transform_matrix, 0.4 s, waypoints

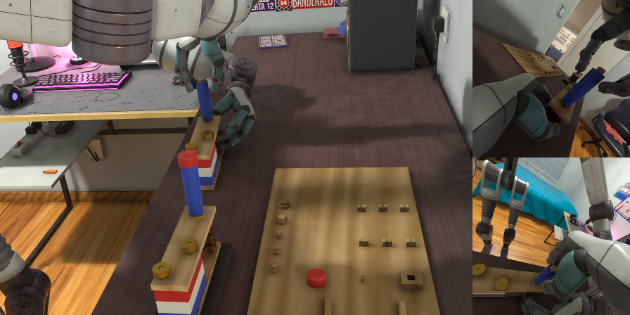R 573 193 182, 0 1 -100, -88 47 1, 41, tips 21 27 153, 34 88 155, 9 88 154. L 581 199 44, -69 -61 -38, -67 74 1, 37, tips 22 -28 153, 30 -85 154, 6 -87 154. Base. Camera 666 -1069 634, -2 89 -46, 100 -2 -10
right matrix: -0.474 -0.880 0.000 0.573 -0.880 0.474 0.011 0.193 -0.009 0.005 -1.000 0.182; gripper: 0.041; thumb: 0.021 0.027 0.153; index: 0.034 0.088 0.155; middle: 0.009 0.088 0.154
left matrix: -0.275 -0.667 -0.692 0.581 -0.262 0.745 -0.614 0.199 0.925 0.012 -0.379 0.044; gripper: 0.037; thumb: 0.022 -0.028 0.153; index: 0.030 -0.085 0.154; middle: 0.006 -0.087 0.154
base: 0.000 0.000 0.000

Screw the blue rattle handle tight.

right matrix: 0.117 -0.993 -0.009 0.572 -0.993 -0.117 0.001 0.193 -0.002 0.008 -1.000 0.182; thumb: 0.022 0.027 0.153; middle: 0.009 0.089 0.154
left matrix: -0.276 -0.668 -0.691 0.581 -0.263 0.744 -0.614 0.199 0.925 0.012 -0.381 0.043; gripper: 0.023; thumb: 0.023 -0.044 0.150; index: 0.030 -0.076 0.152; middle: 0.006 -0.081 0.151
